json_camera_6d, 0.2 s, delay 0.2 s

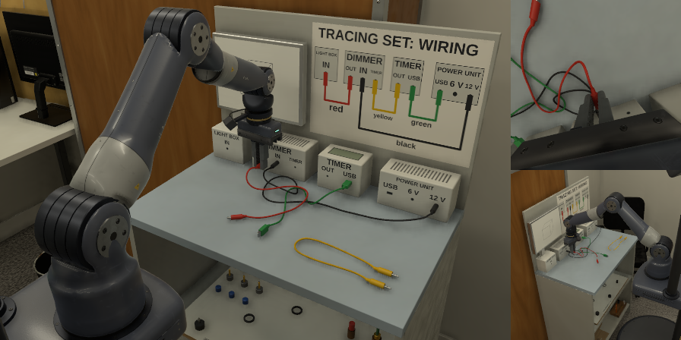R 14 -18 1280, 4 88 48, -76 -28 58, 11. Base. Camera 663, -3 -88 -48
{"arm": {"position": [0.014, -0.018, 1.280], "rotation": [-0.645, 0.387, -0.659, -0.763, -0.280, 0.583], "gripper": 0.011}, "base": [0.000, 0.000, 0.000]}

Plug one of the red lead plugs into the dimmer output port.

{"arm": {"position": [-0.016, -0.029, 1.314], "rotation": [-0.556, 0.413, -0.721, -0.831, -0.242, 0.502], "gripper": 0.000}, "base": [0.000, 0.000, 0.000]}
